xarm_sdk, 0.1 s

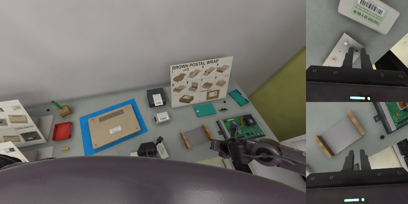R 311 -301 138, 34 -3 -94, -10 -99 0, 14. L 229 37 26, -1 0 -100, -66 -75 0, 17. Base. Camera 121 4 812, 52 5 -85, 9 -100 0
right.set_servo_cartesian([311.4, -300.6, 138.1, -179.9, -20.3, -5.8])
right.set_gripper_position(109)
left.set_servo_cartesian([229.3, 36.7, 25.8, 179.9, 0.4, -41.3])
left.set_gripper_position(132)
base.move(0.0, 0.0, 0.0)

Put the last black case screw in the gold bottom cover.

right.set_servo_cartesian([311.5, -300.3, 138.2, -179.9, -20.3, -5.8])
left.set_servo_cartesian([229.1, 36.8, 25.7, 180.1, 0.2, -41.3])
